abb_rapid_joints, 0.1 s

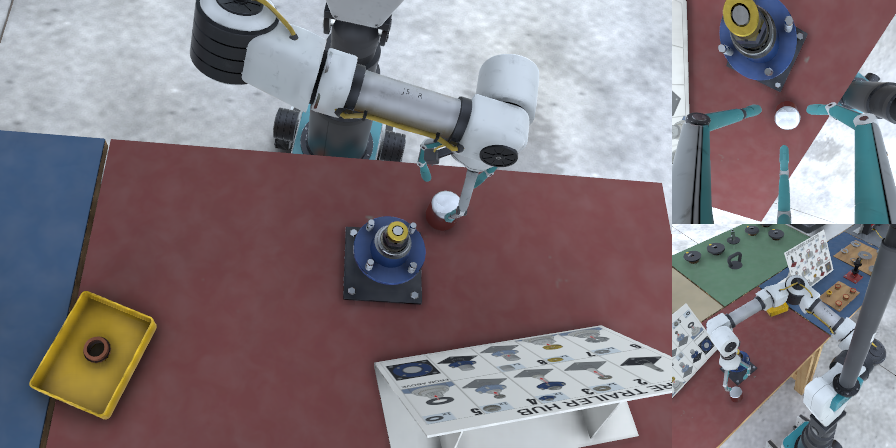R joints 112 -6 -97 85 -73 83 84, 387 222 132, 0 -1 -100, -100 -8 0, 79, tips 0 -46 199, 40 23 199, -40 23 199. Torso joints 285. Base. Camera 942 42 1116, -42 0 -91, -19 98 9
MoveAbsJ [111.8,-6.0,-97.0,85.1,-72.9,83.5,84.4], vmax, fine, tool0;
g_MoveTo 79.0;
Set_thumb [0.0,-45.8,199.2];
Set_index [39.9,23.1,199.1];
Set_middle [-39.5,23.3,199.2];
Set_torso [285.0];
Set_base [0.0,0.0,0.0];

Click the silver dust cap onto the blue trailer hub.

MoveAbsJ [109.0,-8.3,-99.4,86.3,-75.5,79.9,87.5], vmax, fine, tool0;
g_MoveTo 79.4;
Set_thumb [0.0,-46.0,199.2];
Set_index [40.0,22.9,199.2];
Set_base [0.0,-0.2,0.0];
